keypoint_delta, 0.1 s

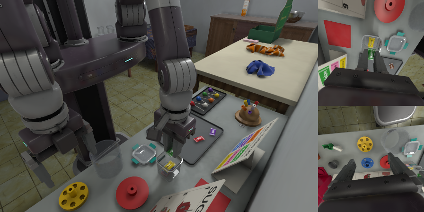R -200 328 232, 0 100 0, 60 0 80, 94. L 37 373 309, 1 100 0, -74 0 68, 20. Base. Camera 468, 0 59 81, 100 0 0

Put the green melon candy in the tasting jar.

R500500501500500499500500499 L493501489501501496494501501 B500500500
